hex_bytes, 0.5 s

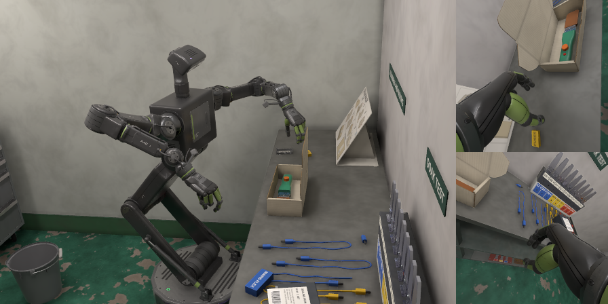R -126 849 1465, 8 100 -1, 88 -7 -46, 30, tips 15 24 124, 24 69 126, 7 69 125, -10 40 66, -22 39 60. L 247 839 2040, 5 99 9, -50 -6 87, 70, tips 15 -4 124, 24 -89 125, 7 -89 125, -10 -41 66, -21 -39 60. Base. Camera 992, -3 40 92, 100 7 0

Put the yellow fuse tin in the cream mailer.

8037FB7FC800800800B0E800800800800800800800800800800800800800800800348ACF9EB8FB768C1F44E800800800800800800800800800800800800800800800800800800
